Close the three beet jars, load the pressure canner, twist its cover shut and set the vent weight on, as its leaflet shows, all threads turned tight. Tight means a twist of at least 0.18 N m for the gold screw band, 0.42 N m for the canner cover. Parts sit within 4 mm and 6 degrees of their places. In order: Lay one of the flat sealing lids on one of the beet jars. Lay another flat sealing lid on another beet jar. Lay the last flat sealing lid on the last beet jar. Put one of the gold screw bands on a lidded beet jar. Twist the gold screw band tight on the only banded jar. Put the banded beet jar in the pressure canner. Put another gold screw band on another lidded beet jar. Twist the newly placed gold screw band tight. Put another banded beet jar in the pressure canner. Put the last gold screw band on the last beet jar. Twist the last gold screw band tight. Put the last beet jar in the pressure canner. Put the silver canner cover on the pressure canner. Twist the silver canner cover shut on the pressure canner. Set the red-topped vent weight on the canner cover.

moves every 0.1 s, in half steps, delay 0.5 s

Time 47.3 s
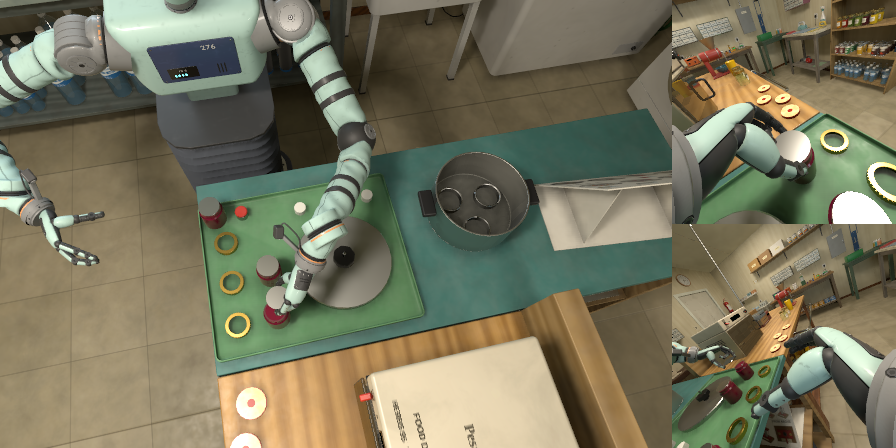C567 R380725339596528505506500400080t513490603i518589604m503590605e296719421 L475742308450586495495503600032t512493604i513433605m505463561e518726402

L498508501
L500520500501500502500
L501522502
L501518502
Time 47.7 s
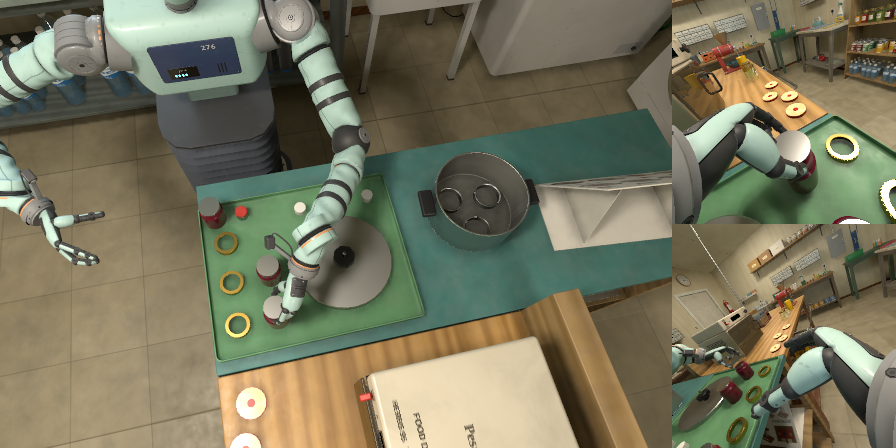C567 R380725339596528505506500400080t513490603i518589604m503590605e296719421 L474746306451587490488505599032t512493604i513433605m505463561e515728402

L502510503
L502502503
Lt500498500
hold
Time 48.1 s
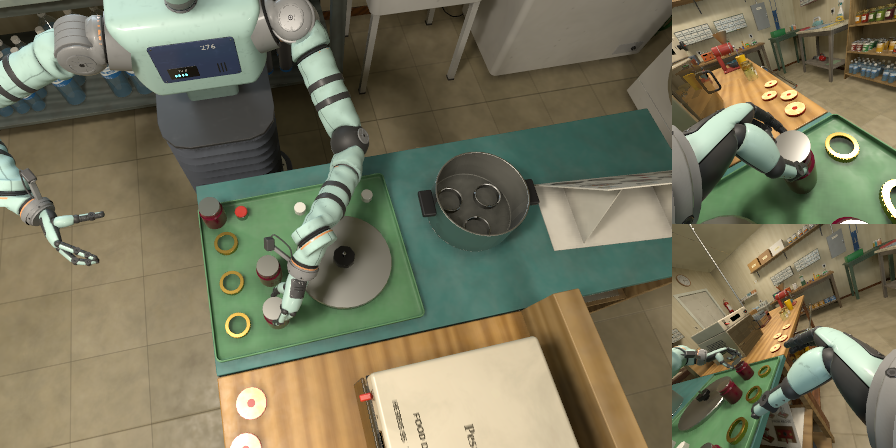C567 R380725339596528505506500400080t513490603i518589604m503590605e296720421 L473748306450586490488504599032t512493604i513433605m505463561e515729402

Lt500499500
Li500501500
Lt500501500i500499500
Lt500502500i500498500
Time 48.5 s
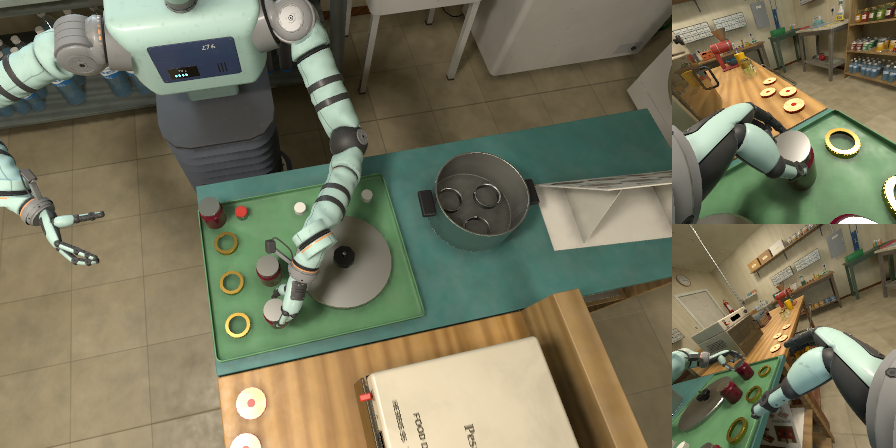C567 R380725339596528505506500400080t513490603i518589604m503590605e296719421 L473751306450586490488504599033t512493604i513432605m505463561e514730402

Lt500503500i500498500
Lt500503500i500497500
Lt500507500i500492500
Li500491500m500500501
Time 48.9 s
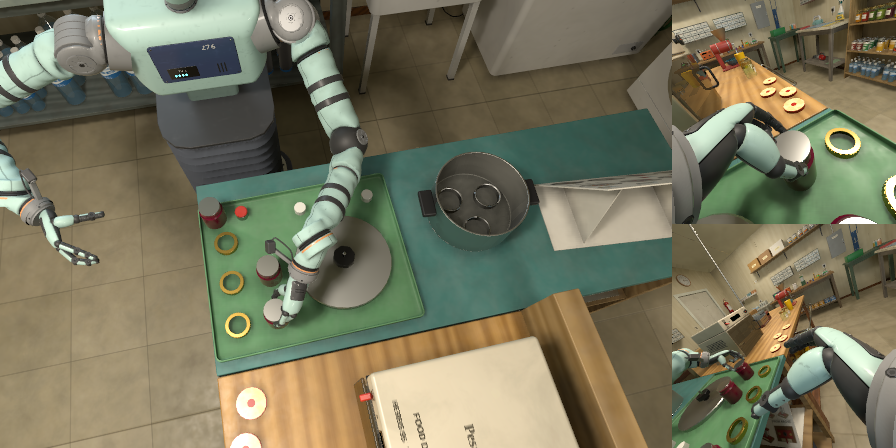C567 R380725339596528505506500400080t513490603i518589604m503590605e296720421 L473751305450586490488504599033t512493604i513432605m505463561e514730402

Lt500504500
hold
L501494502502500499500
L497478506501500497500
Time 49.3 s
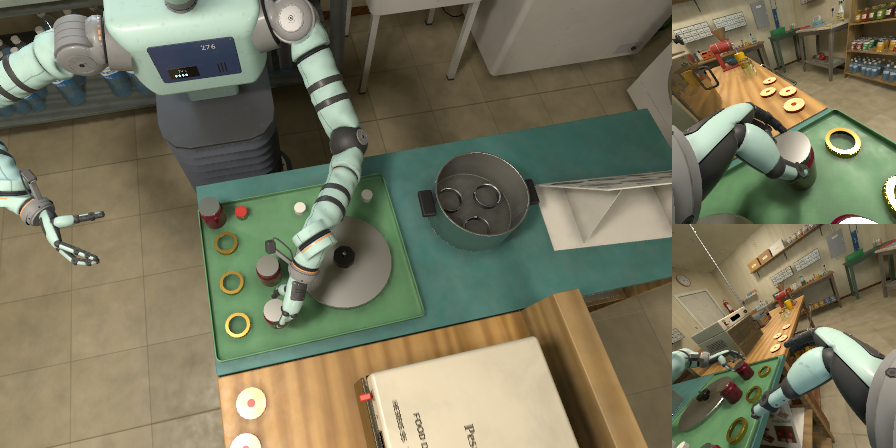C567 R380725339596528505506500400080t513490603i518589604m503590605e296720421 L473751305450586491488504599036t512495604i513430605m505463561e514730402

L488464511502498492500
L459460530504494479500
L432464550507490468500
L417482560508490466500
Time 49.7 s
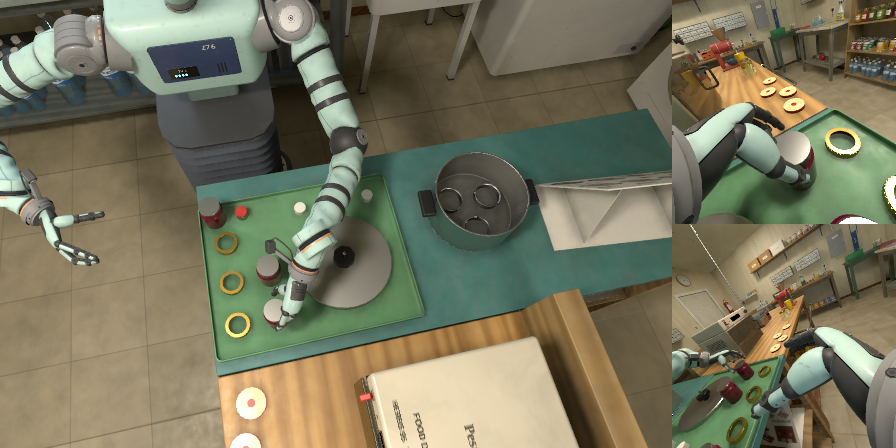C567 R380725339596528505506500400080t513490603i518589604m503590605e296719421 L473751305450586490488504599046t512501605i513421605m505463562e514730402

L410500564510490465500
L416520559512490464500
L431534548511492466500
L451546535509494472500
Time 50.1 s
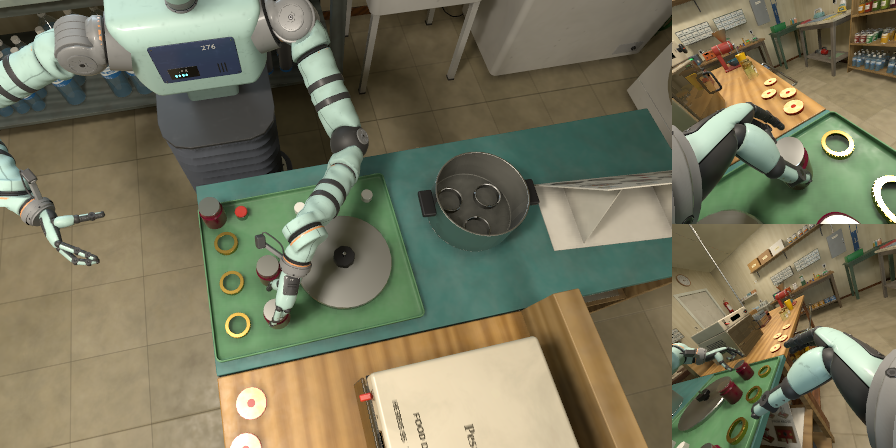C567 R380725339596528505506500400080t513490603i518589604m503590605e296720421 L469746308458590491486503599046t512501605i513421605m505463562e514727401

L469554522507494480500
L486550512503496489500
L497538506
L500520504
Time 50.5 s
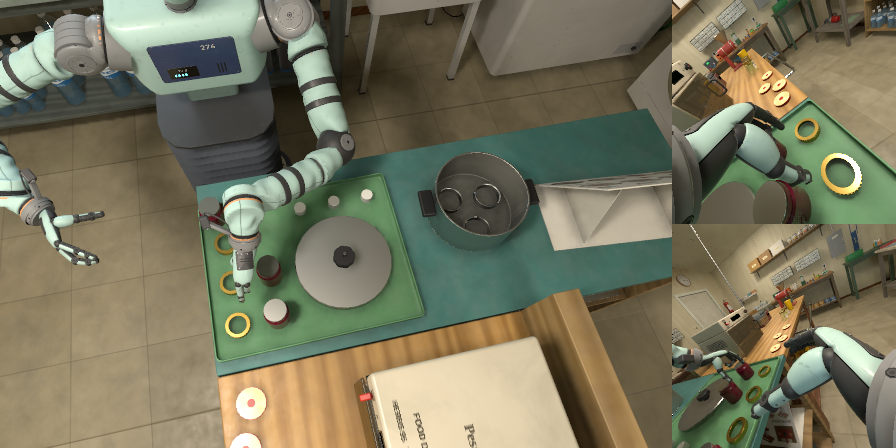C567 R380725339596528505506500400080t513490603i518589604m503590605e296720421 L451746321484599496479501598046t512501605i513421605m505463562e505726396

L502504503
hold
hold
hold
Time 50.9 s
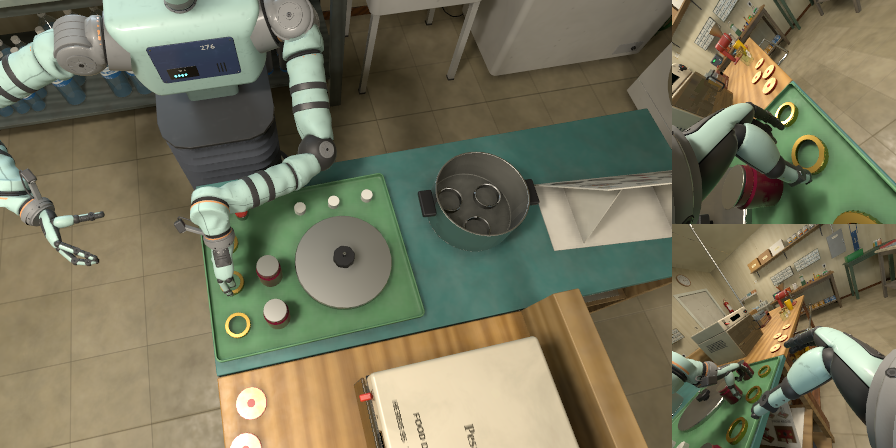C567 R380725339596528505506500400080t513490603i518589604m503590605e296719420 L444758326500600500474500597046t512501605i513421605m505463562e496729395

hold
hold
L502496503
hold
hold
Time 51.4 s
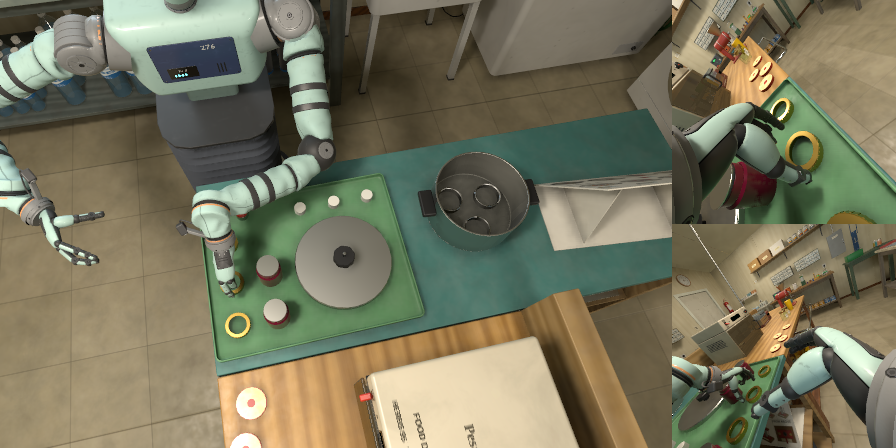C567 R380725339596528505506500400080t513490603i518589604m503590605e296719421 L444761326500600500474500597046t512501605i513421605m505463562e496730396

hold
Lt500501500i500498500m500500504
Lt500504500i502495500m499499518
Lt500507500i504492500m498482536
Lt501508499i505493499m498454538
Lt501506499i503495499m499454525
Lm500467508
Lm500482500
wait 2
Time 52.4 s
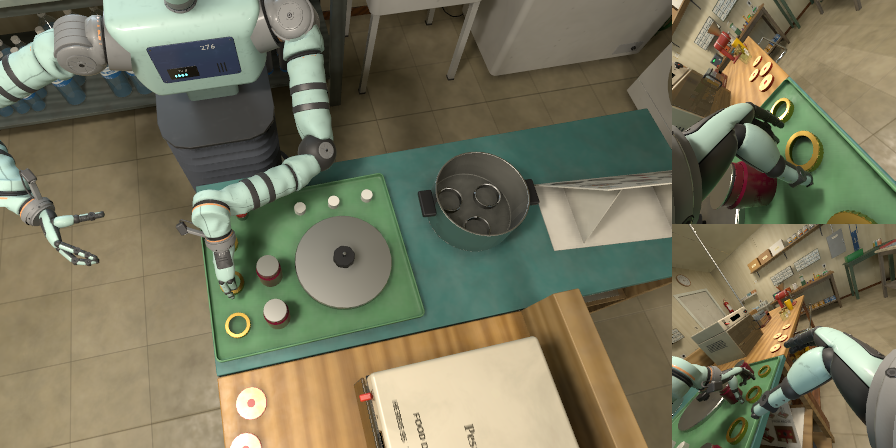C567 R380725339596528505506500400080t513490603i518589604m503590605e296719421 L444761326500600500474500597053t512505605i515416605m504462580e496730396

hold
L502512503500502500500t500496501i500503501m500501500
L502528503t500491501i500508501m500507500
L501532502i500508501m500510500
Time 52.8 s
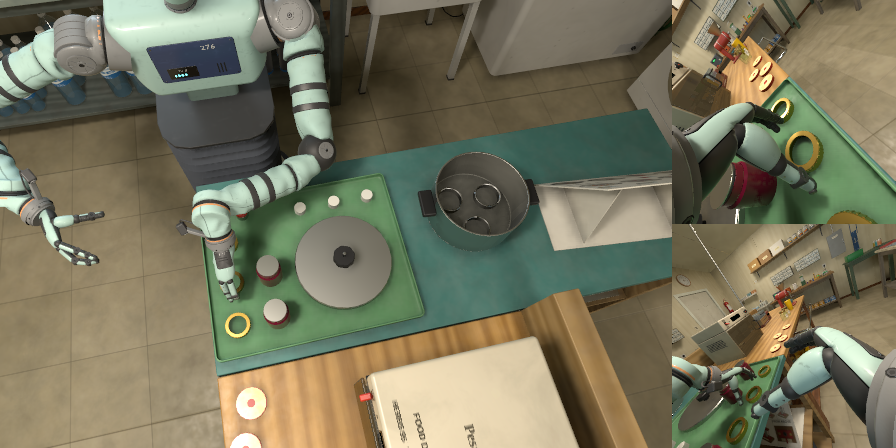C567 R380725339596528505506500400080t513490603i518589604m503590605e296719421 L444761326500600500474500597081t513510603i518411604m503416606e496730396

L501526502t499494500i500506500m500505500
L501514502i500503500m500505500
Lt500492501i500505501m500502500
L502498503t500499500i500501500
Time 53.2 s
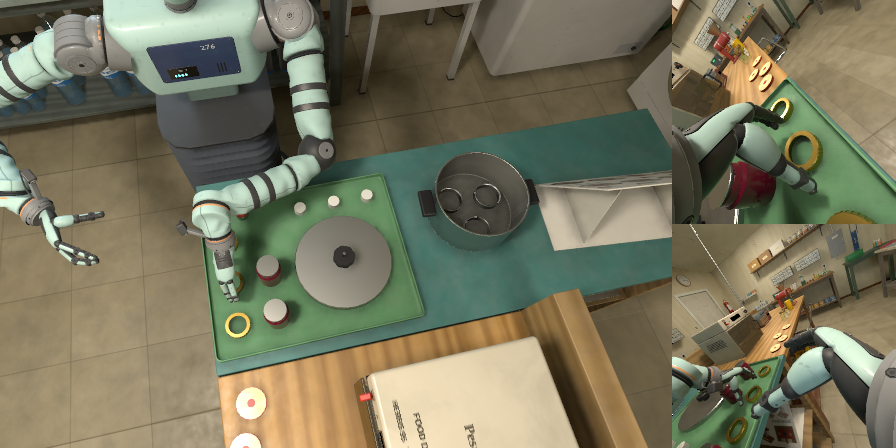C567 R380725339596528505506500400080t513490603i518589604m503590605e296719421 L444762327500600500475500597081t513510603i518411604m503410605e496731396

Lt500501500m500501500
Lt500499500i500501500m500503500
Lt500496500i500504500m500505500
Li500505500m500505500
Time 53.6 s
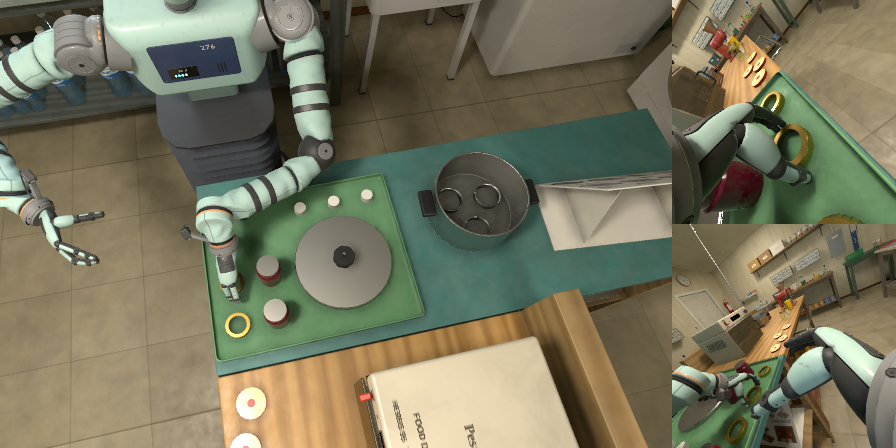C567 R380725339596528505506500400080t513490603i518589604m503590605e296719421 L444768326500600500475500597069t513501604i517420605m503419605e495733397

Lt500496500m500505500
Lt500496500i500504500m500505500
Lt500496500i500505500m500505500
Lt500501500i501500500m500505500
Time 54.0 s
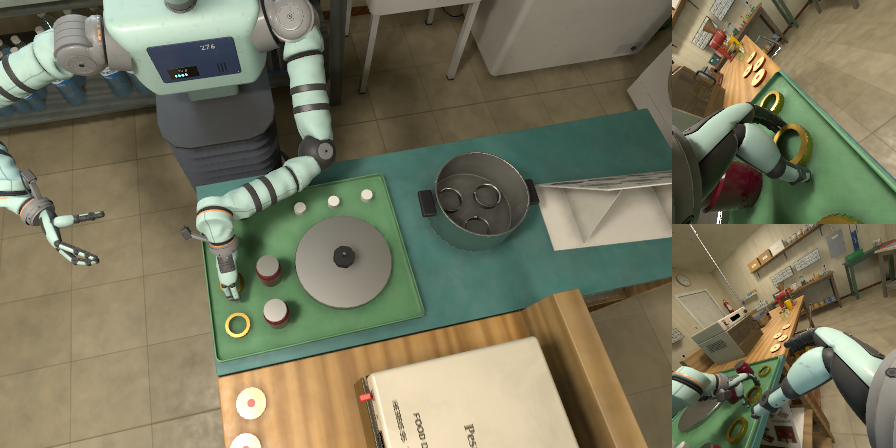C567 R380725339596528505506500400080t513490603i518589604m503590605e296719421 L444768326500600500475500597065t513499605i517422605m503421605e496733398

Lt500494500i500503500m500501500
Lt500485499i500507500m500503499
Lt501478498i499512499m500505499
L501494502t501480498
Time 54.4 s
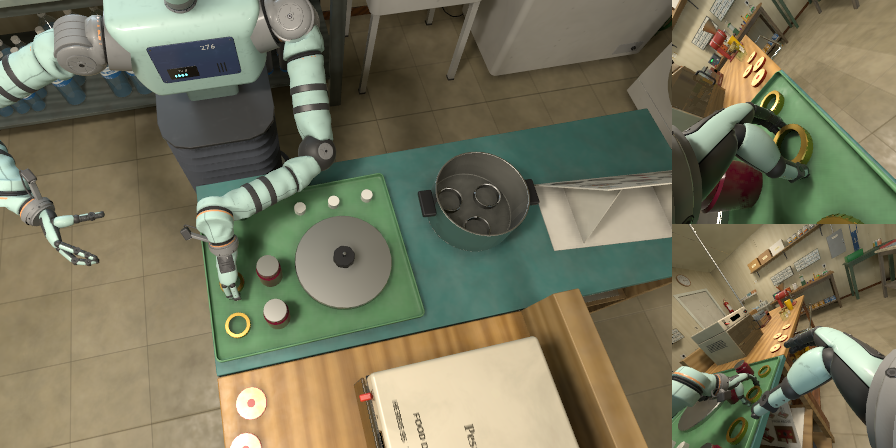C567 R380725339596528505506500400080t513490603i518589604m503590605e296719421 L444768326500600500475500597055t513495605i517426605m503427605e496733398

L501480502t501480498i500514499m500508499
L502462503
L507438505500498500500e502476487
L512422505500490500500m501508499e500470484
L519424505500466500500
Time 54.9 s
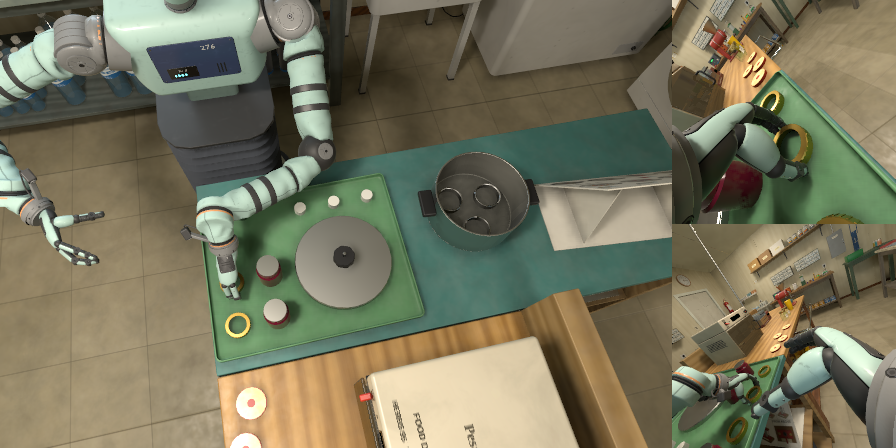C567 R380725339596528505506500400080t513490603i518589604m503590605e296719421 L444768326500600500475500597052t513493605i518428605m503428605e496733398

L527436508500444500500e470476483
L533450509500434500500e473470481
L540462510501434497500e485464481
L545472511501440497500e501458481
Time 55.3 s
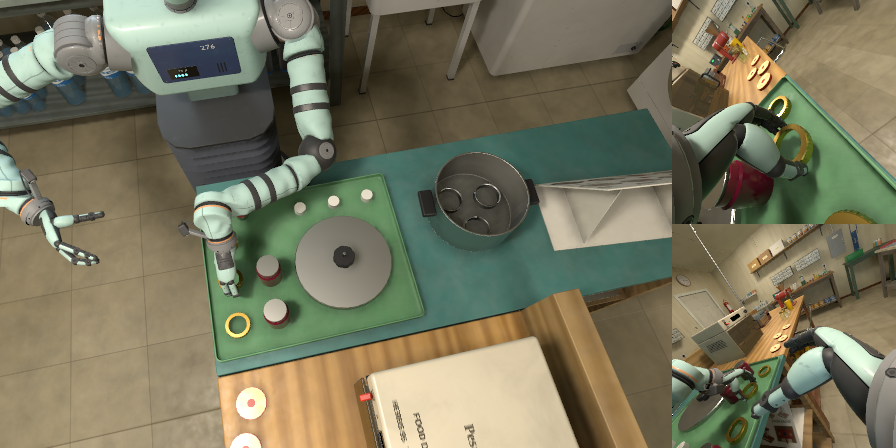C567 R380725339596528505506500400080t513490603i518589604m503590605e296719421 L444761327500600500475500597051t513493605i518429605m503429605e496730396

L545478511499448498500e524432477
L545486514499452498500e545362470
L550494515502450499500e534302474
L558496513503448501500e500308491
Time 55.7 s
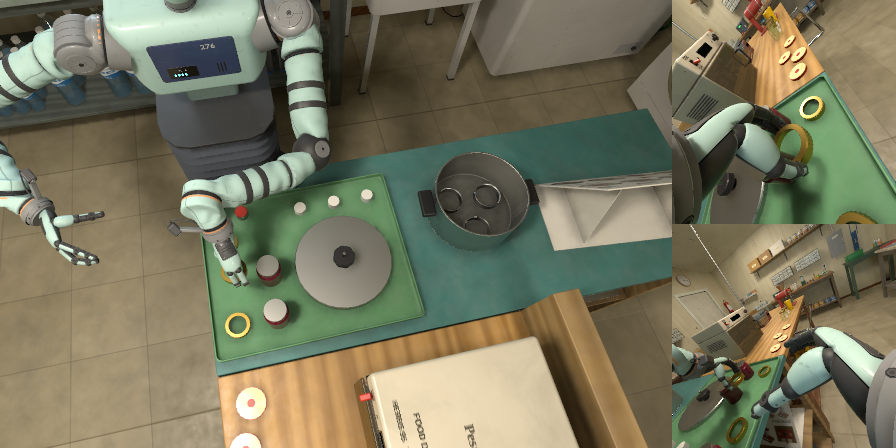C567 R380725339596528505506500400080t513490603i518589604m503590605e296719421 L450747328499600500442499581051t513493605i519429605m504429605e492725393

L545498507501460502500e478378501
L524502502501476502500e476444502
L511504503501488502500t502480497i498513499e484480500
hold
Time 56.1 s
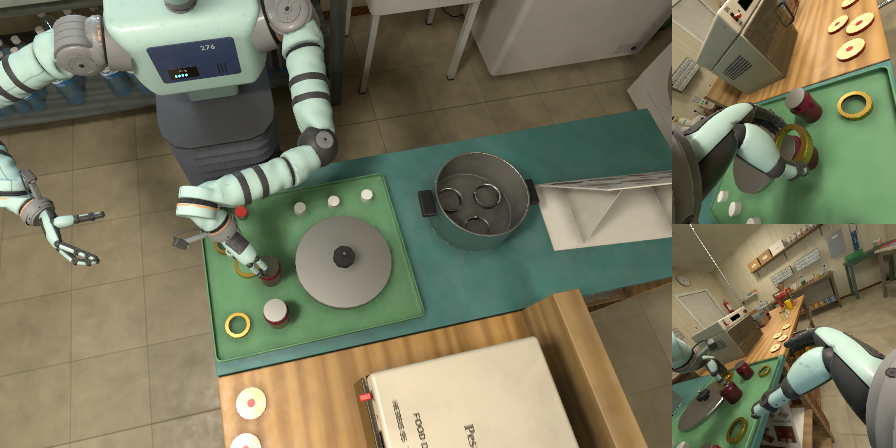C567 R380725339596528505506500400080t513490603i518589604m503590605e296719421 L458743330500600499415501552051t513493605i519429605m504429605e498707388

hold
hold
L502498503
L501506502
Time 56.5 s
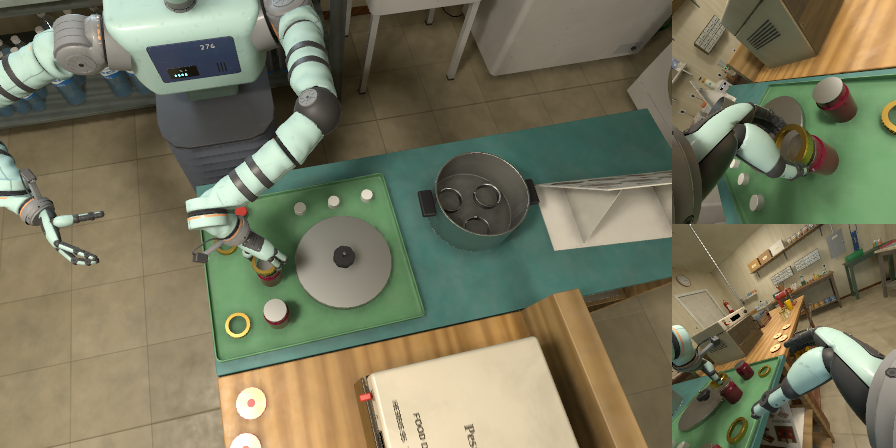C567 R380725339596528505506500400080t513490603i518589604m503590605e296719421 L467744332500600500403500526051t513493605i519429605m504429605e496679387

L503516501
L503522501
L502522503
L502518503
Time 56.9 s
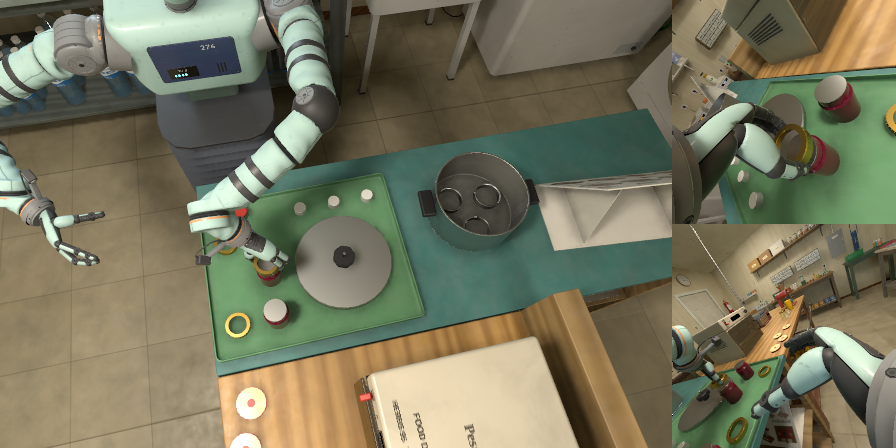C567 R380725339596528505506500400080t513490603i518589604m503590605e296719421 L467745332500600500403500524051t513493604i517429605m503429605e496678387

L502516503500502500500
L501506502500512500500
L502506503500526500500
L504506503500544500500
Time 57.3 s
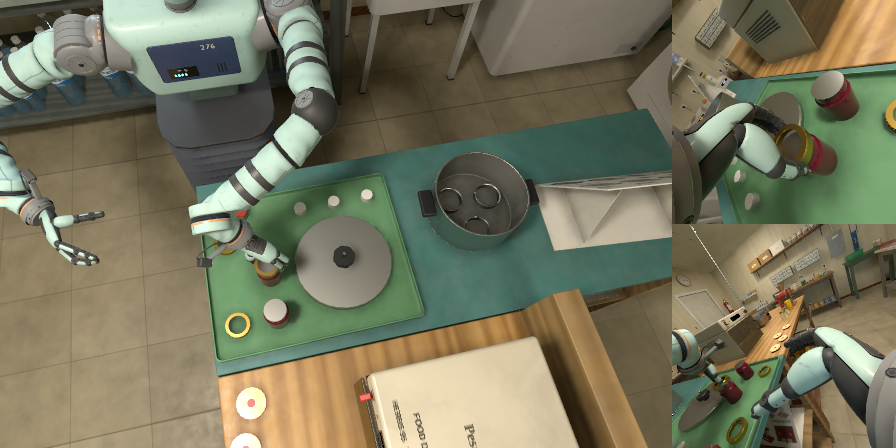C567 R380725339596528505506500400080t513490603i518589604m503590605e296719421 L467748331500600500403500524051t513493604i517429605m503429605e495680386

L503506501500558500500
L503508501501572502500
L502508503501582502500t499479498i500513499m500507499
L502508503501592502500
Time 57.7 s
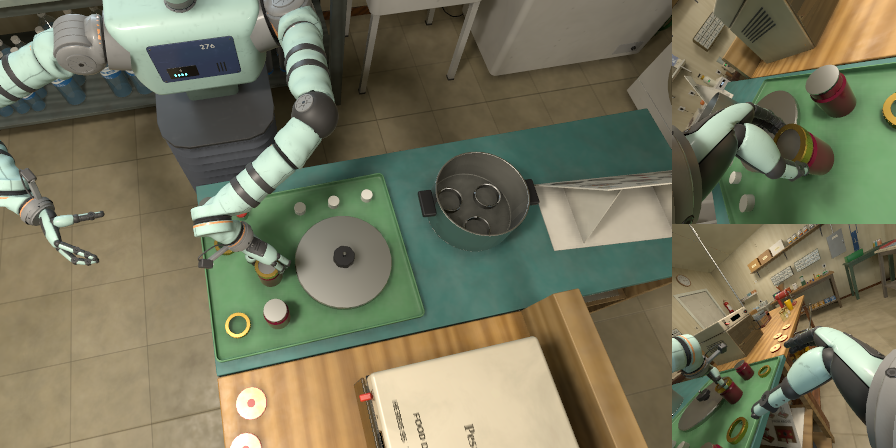C567 R380725339596528505506500400080t513490603i518589604m503590605e296719421 L467751331500600500404500528051t514493604i517429605m503429605e496682386

L501510502501600502500
L502510503500602500500
L504508503500604500500
L504508503501604502500
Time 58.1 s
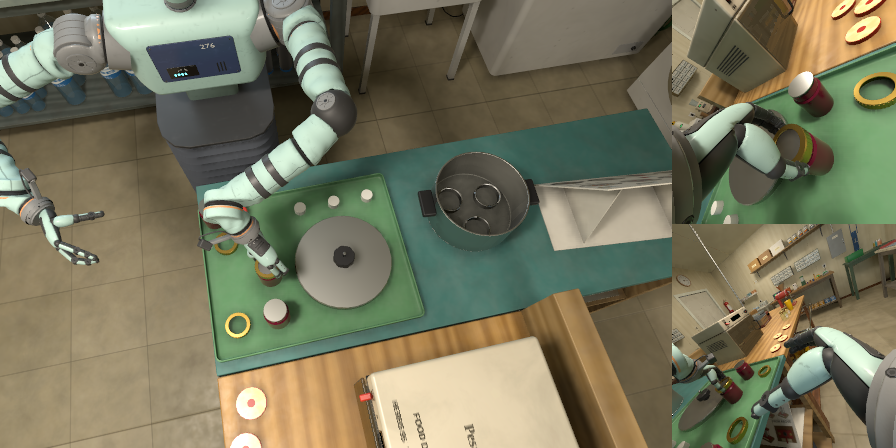C567 R380725339596528505506500400080t513490603i518589604m503590605e296719420 L467751331500600500424500565051t514493604i517429605m503429605e507684389

L504508503501602502500
L504510503499602503500
L503510501499602503500
L504508500501602502500
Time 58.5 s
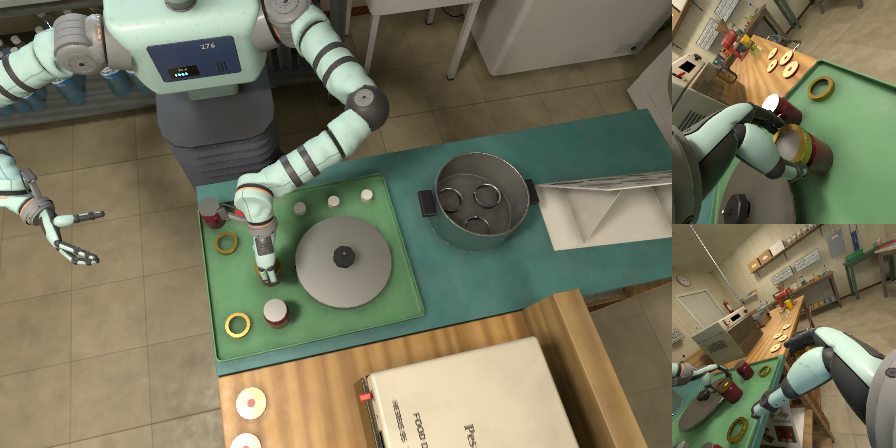C567 R380725339596528505506500400080t513490603i518589604m503590605e296720420 L467752331501600500486500599051t512493604i517429605m503429605e523689397

L503508501501600502500
L501510502499586503500
L501510502499568503500
L501508502500550500500
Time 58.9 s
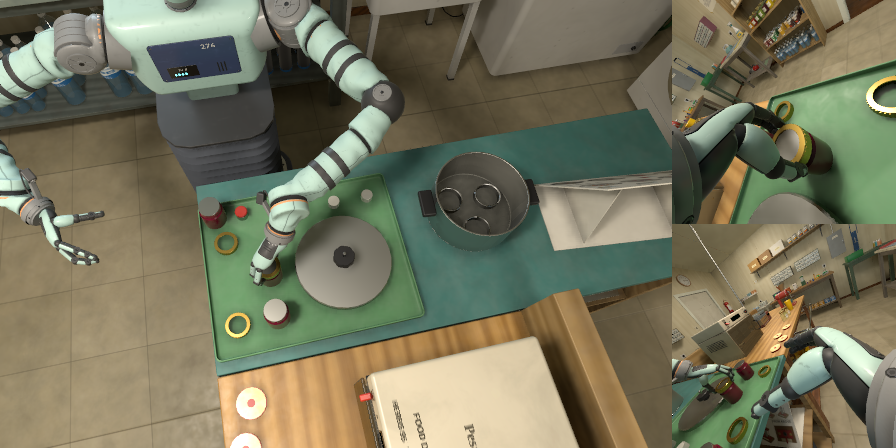C567 R380725339596528505506500400080t513490603i518589604m503590605e296720420 L467752331501600500560499580051t512493604i517429605m502429605e530693402

L501508502500532500500
L501508502500516500500
hold
hold
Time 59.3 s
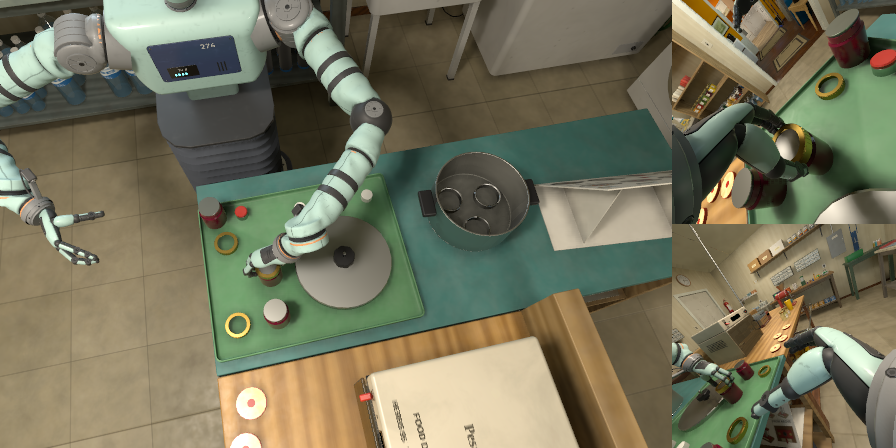C567 R380725339596528505506500400080t513490603i518589604m503590605e296719420 L467752331500600500598500520051t513493604i518429605m503429605e524702398

Rt500502501i500498501m500497500 L503484501
Rt500503501m500499500 L503456501
Rt500514504i500491503m500495501 L501420502
Rt500503501i500497501m500497500 L501396511
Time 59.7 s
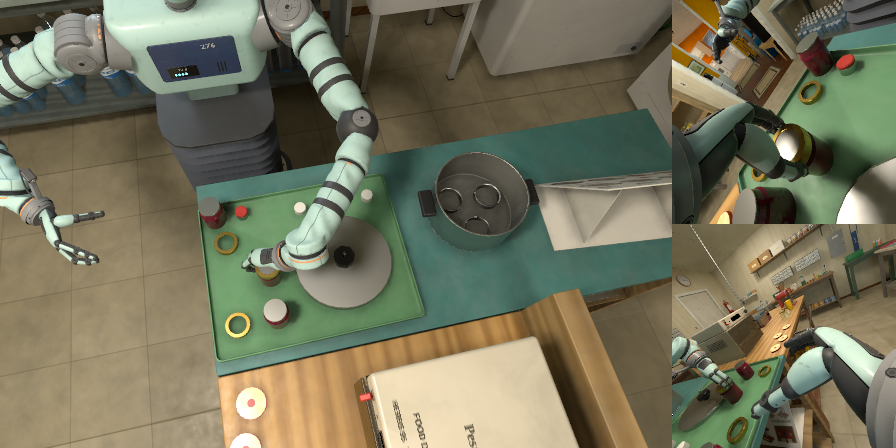C567 R380725339596528505506500400080t513490603i518589604m503590605e296719420 L467752331499600499600501494051t513493604i518429605m503430605e517704394

Rt500511502i500494501m500496500 L508384526
Rt500496499i500502499m500499499 L515392535500496500500e530440517
Rt500505501i500498500m500498500 L516430532502468499500e544454530
R505498502t500494499i500503499m500501500 L513466523503438501500e557470544
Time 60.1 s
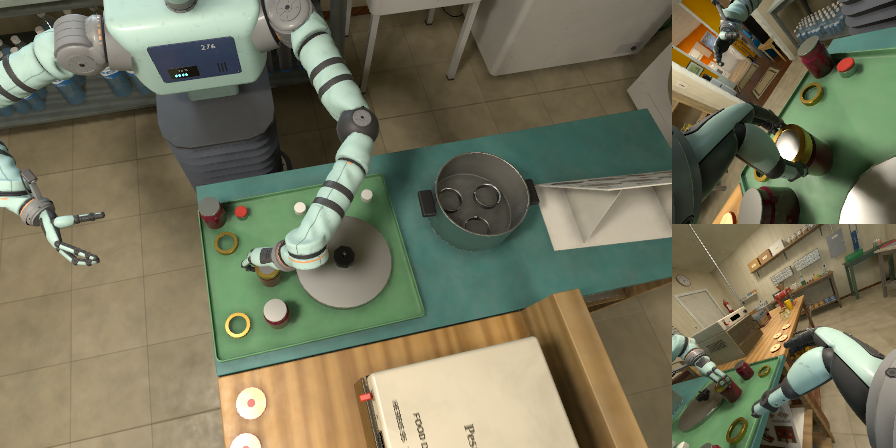C567 R380725338596528505506500400080t513491604i518588605m503588605e296720421 L467748331499600500600501494051t512493605i518429605m503429605e518702394

R523498501500498500500 L508486514501420502500
R546498500500496500500m500501500 L505494509498412501500
R571498497499494498500 L503494505498410501500
R594502495501492497500 L501492506499410503500t502479498m501507499
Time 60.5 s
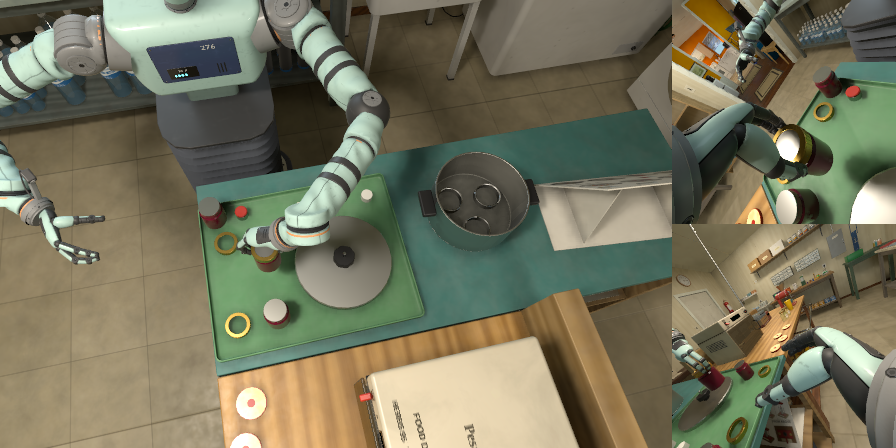C567 R380725339596528505506500400070t513500606i518581606m503584605e296719421 L469726335500600499600500495051t512493605i518429605m503429605e523690397

R607502495501492497500e542498415 L501494506499410503500
R612500495501490497500e558528419 L501494506500410500500
R613500494501490497500 L501492506500410500500
R616502494501490497500 L501494506499410498500
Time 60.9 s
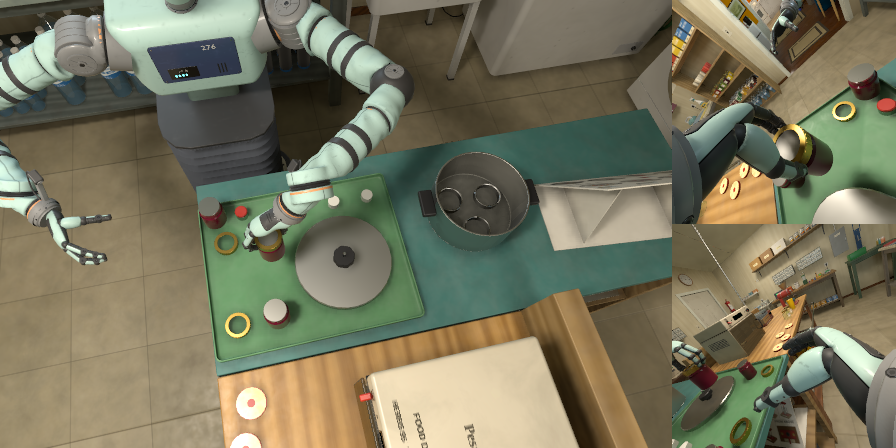C567 R385725338596528507507500400077t513495605i518584605m503585605e297718417 L470722338501600500587500550051t512493605i518429605m503429605e535682407

R616502494501492497500 L501494506499410498500
R614502495499492498500 L503492505499410498500
R612504499499492498500 L504494507499410498500
R609506505501492497500 L502494508501410497500
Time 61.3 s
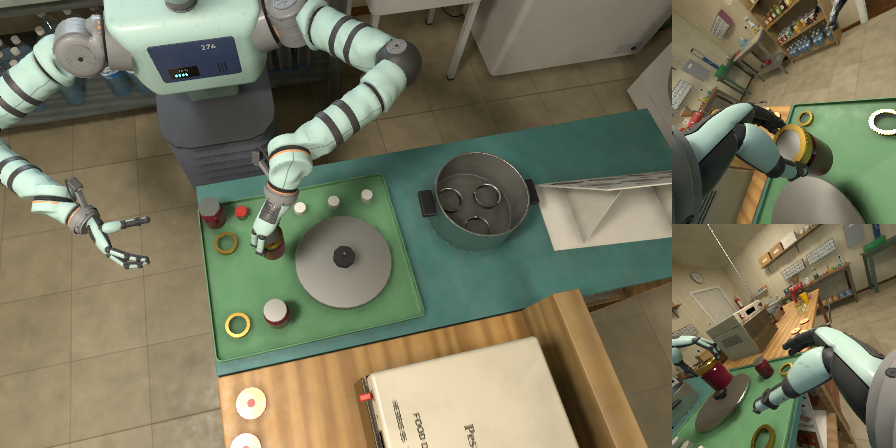C567 R405726337596525513513500401078t513494605i518584605m503585605e305720400 L471722339500600500543500590051t512493605i518429605m503429605e534670410

R598508511501492497500 L502492508501412497500
R589510516 L499492507501420497500
R585514521500498500500 L499494507501438497500
R582514523 L501494506501458497500
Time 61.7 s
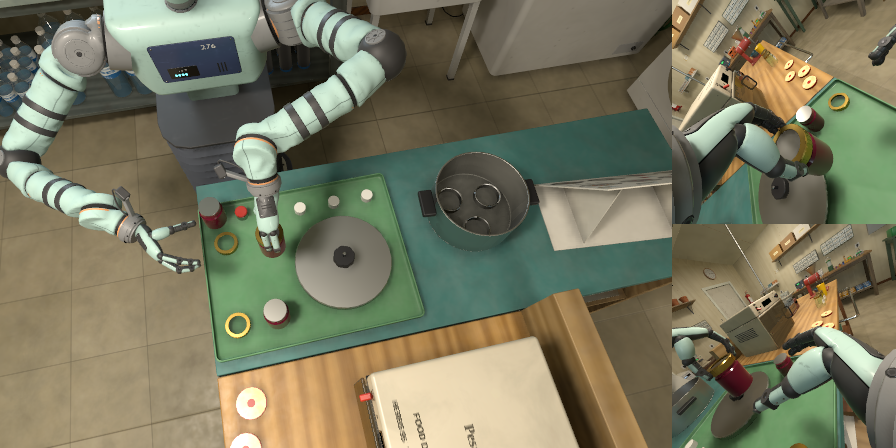C567 R434727336595523522522500402078t513494605i518584605m503585605e325732387 L471721340499600500468500595051t512493605i518429605m503429605e524660405

R567512522 L502494503499478498500
R547508517
R524502510
hold
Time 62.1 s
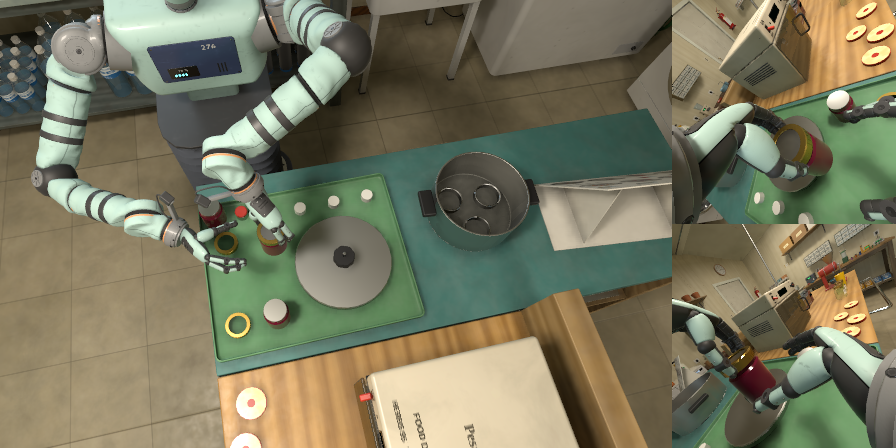C567 R455729337594521527528500404078t513494605i518584605m503585605e344739381 L472721341499600500417499555051t512493605i518429605m503429605e506651400

R499498503
hold
hold
Lt503479497
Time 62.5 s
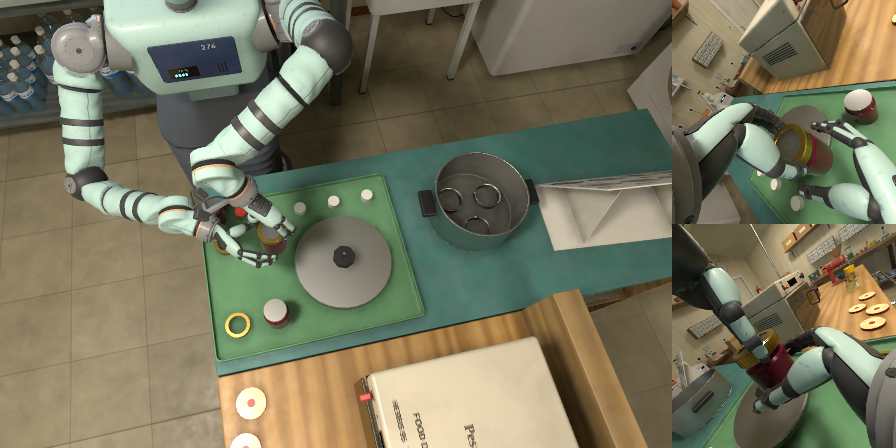C567 R470732341594521528529500404078t513494605i518584605m503585605e358745382 L472721341500600500407500537051t512493605i518429605m503429605e500650399

Rt500504500i500495500m500495500
hold
Rt500504500i500495500m500495500
Rt500503500i500495500m500495500
